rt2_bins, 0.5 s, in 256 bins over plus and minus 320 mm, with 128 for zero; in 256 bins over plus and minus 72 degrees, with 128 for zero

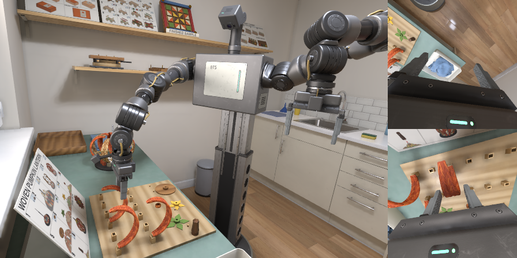R 655 -117 153, 2 -1 -100, -44 -90 0, 53. L 432 430 443, 0 0 -100, 0 100 0, 110. Base. Camera 1131 475 598, -82 -51 -25, -55 83 7

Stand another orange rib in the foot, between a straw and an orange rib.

0 128 128 128 128 128 128 244 128 128 128 128 128 128 0 128 128 128
